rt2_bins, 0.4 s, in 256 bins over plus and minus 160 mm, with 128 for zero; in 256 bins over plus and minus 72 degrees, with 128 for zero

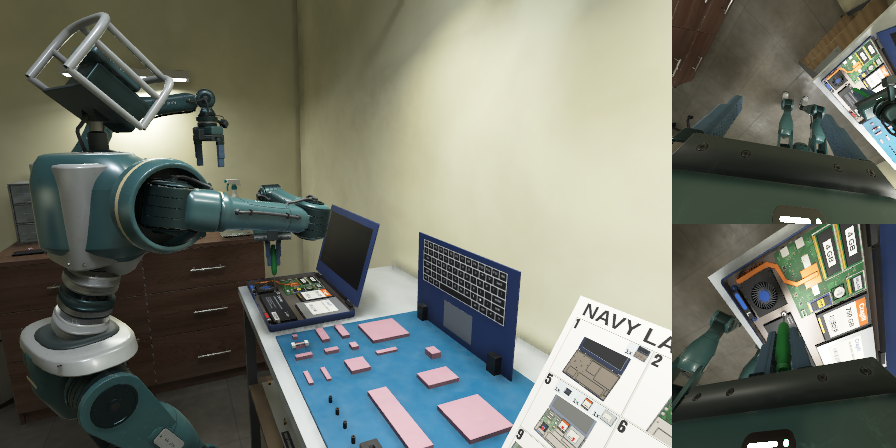R 466 -53 115, 1 0 -100, 73 -68 0, 17. L 471 250 407, 0 0 -100, 0 -100 0, 110. Base. Camera -335 -930 490, 77 60 -21, 62 -79 -1

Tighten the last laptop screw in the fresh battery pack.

0 128 129 126 128 129 51 254 128 128 128 128 128 128 0 128 128 128
